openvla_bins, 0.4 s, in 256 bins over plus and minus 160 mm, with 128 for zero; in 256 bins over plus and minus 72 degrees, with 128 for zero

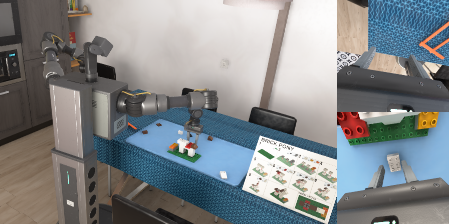R 153 187 1983, -7 91 41, -89 -24 39, 44. L -581 -116 2201, -7 91 41, 83 28 -48, 85. Base. Camera 1025, 7 -91 -41

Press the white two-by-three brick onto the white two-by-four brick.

126 139 136 128 129 128 103 128 128 128 128 128 128 197 128 128 128
